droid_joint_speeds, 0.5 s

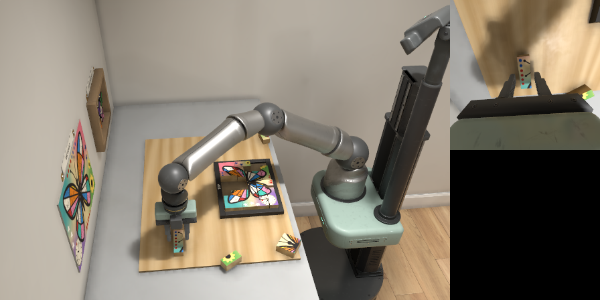R joints -6 54 46 54 -36 84 132, 640 289 51, 0 0 -100, -100 0 0, 40. Torso joints 308. Base. Camera 597 1153 1066, -8 -77 -63, -100 10 1

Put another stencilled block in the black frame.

[0.01, 0.02, -0.02, 0.08, 0.00, -0.09, 0.02, 0.64, 0.000, 0.000, 0.000, 0.000]
